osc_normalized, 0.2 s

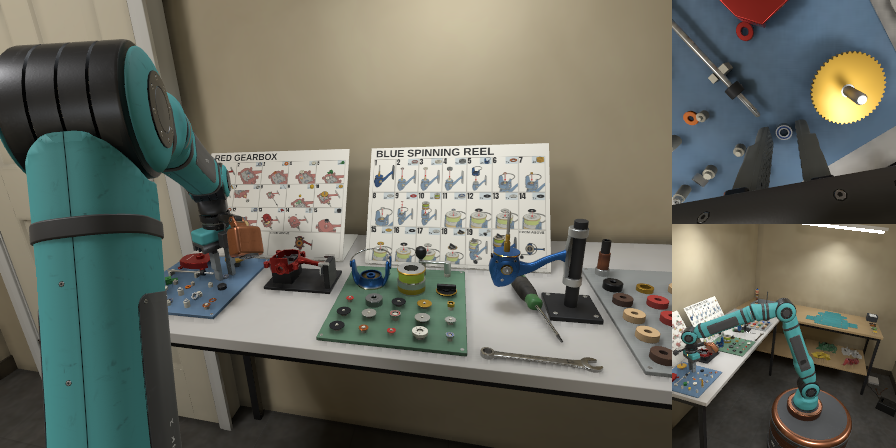R 736 342 14, 0 0 -100, 91 -40 0, 24. Base. Camera -18 -216 430, 89 31 -33, 31 -95 -7

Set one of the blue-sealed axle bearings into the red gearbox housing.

[0.001, -0.001, -0.002, 0.000, 0.000, 0.000, 0.99, 0.000, 0.000, 0.000]
